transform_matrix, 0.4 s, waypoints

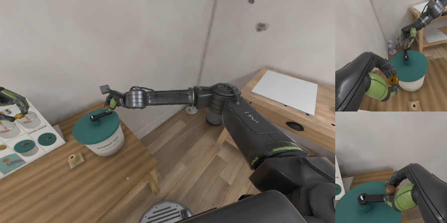R 557 153 237, 8 69 -72, 99 4 14, 14, tips 15 33 124, 24 61 125, 7 64 125, -10 41 57, -22 41 51. L 487 402 333, -20 -35 -92, -68 72 -13, 21, tips 15 -30 124, 23 -65 126, 6 -65 125, -10 -43 56, -22 -42 51. Base. Camera 103 -17 620, 68 -18 -71, -25 -97 0
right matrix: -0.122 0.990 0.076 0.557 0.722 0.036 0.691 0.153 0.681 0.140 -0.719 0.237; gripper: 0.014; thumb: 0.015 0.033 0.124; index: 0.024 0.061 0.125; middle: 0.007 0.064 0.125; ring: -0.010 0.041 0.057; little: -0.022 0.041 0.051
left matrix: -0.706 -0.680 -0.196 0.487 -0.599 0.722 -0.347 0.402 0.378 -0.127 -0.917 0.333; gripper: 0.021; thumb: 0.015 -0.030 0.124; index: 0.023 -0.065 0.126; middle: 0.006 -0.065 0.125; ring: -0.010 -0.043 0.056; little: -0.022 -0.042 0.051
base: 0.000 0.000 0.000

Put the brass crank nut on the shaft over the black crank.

right matrix: -0.142 0.986 0.086 0.557 0.778 0.058 0.625 0.154 0.612 0.156 -0.776 0.244; gripper: 0.000; thumb: 0.016 0.053 0.116; index: 0.022 0.053 0.122; middle: 0.006 0.051 0.120; ring: -0.010 0.043 0.056; little: -0.022 0.042 0.050
left matrix: -0.706 -0.680 -0.197 0.487 -0.599 0.722 -0.347 0.402 0.378 -0.127 -0.917 0.333; gripper: 0.005; thumb: 0.015 -0.039 0.121; index: 0.024 -0.062 0.125; middle: 0.006 -0.059 0.123; little: -0.021 -0.041 0.052
base: 0.000 0.000 -0.001
